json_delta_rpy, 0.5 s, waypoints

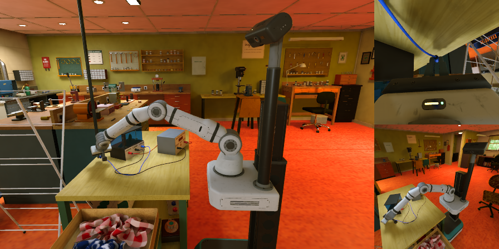R 856 -181 43, 44 -56 -70, 78 62 0, 10. Base. Camera 224 998 569, 5 -96 -26, -100 -5 -1

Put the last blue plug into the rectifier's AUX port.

{"arm": {"position": {"x": -178.9, "y": 34.3, "z": 63.5}, "rotation": {"roll": 7.8, "pitch": 6.1, "yaw": 4.2}, "grip": 0.00}, "base": {"forward": -0.1, "left": 0.0, "turn_left": 0.0}}
